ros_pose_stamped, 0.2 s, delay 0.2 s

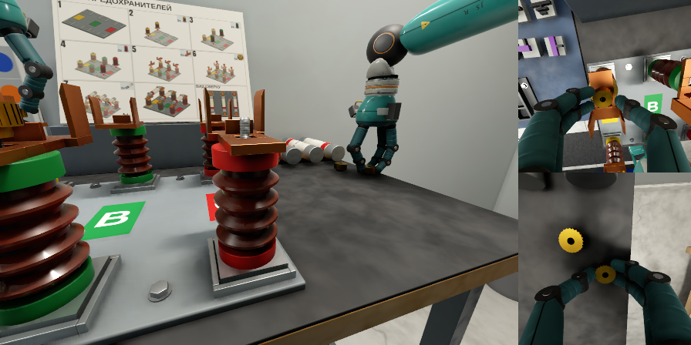R 460 -466 23, 0 -1 -100, -17 -98 1, 19, tips 0 -19 145, 12 16 146, -12 18 147. L 621 135 153, -1 0 -100, -36 -93 1, 27, tips 0 23 145, 12 -22 146, -12 -22 147. Base. Camera 180 -43 142, 85 -44 -29, -46 -89 0
right_pose: {position: {x: 0.4597, y: -0.4656, z: 0.0231}, orientation: {x: 0.996, y: -0.087, z: 0.000, w: 0.003}}
right_gripper: {position: 0.0190}
right_thumb: {thumb_x: 0.0000, thumb_y: -0.0193, thumb_z: 0.1451}
right_index: {index_x: 0.0115, index_y: 0.0160, index_z: 0.1461}
right_middle: {middle_x: -0.0115, middle_y: 0.0178, middle_z: 0.1466}
left_pose: {position: {x: 0.6206, y: 0.1347, z: 0.1535}, orientation: {x: 0.983, y: -0.181, z: -0.005, w: 0.003}}
left_gripper: {position: 0.0270}
left_thumb: {thumb_x: 0.0000, thumb_y: 0.0225, thumb_z: 0.1455}
left_index: {index_x: 0.0115, index_y: -0.0215, index_z: 0.1465}
left_middle: {middle_x: -0.0115, middle_y: -0.0215, middle_z: 0.1466}
base: {forward: 0.0000, left: 0.0000, turn_left: 0.000}

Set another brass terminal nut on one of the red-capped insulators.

right_pose: {position: {x: 0.4404, y: -0.4175, z: 0.0696}, orientation: {x: 0.997, y: -0.074, z: 0.000, w: 0.003}}
right_gripper: {position: 0.0041}
right_thumb: {thumb_x: 0.0000, thumb_y: -0.0113, thumb_z: 0.1423}
right_index: {index_x: 0.0115, index_y: 0.0099, index_z: 0.1444}
right_middle: {middle_x: -0.0115, middle_y: 0.0108, middle_z: 0.1446}
left_pose: {position: {x: 0.6204, y: 0.1356, z: 0.1521}, orientation: {x: 0.997, y: -0.074, z: -0.005, w: 0.004}}
left_gripper: {position: 0.0176}
left_thumb: {thumb_x: 0.0000, thumb_y: 0.0163, thumb_z: 0.1446}
left_index: {index_x: 0.0115, index_y: -0.0162, index_z: 0.1458}
left_middle: {middle_x: -0.0115, middle_y: -0.0165, middle_z: 0.1458}
base: {forward: 0.0000, left: 0.0001, turn_left: 0.000}
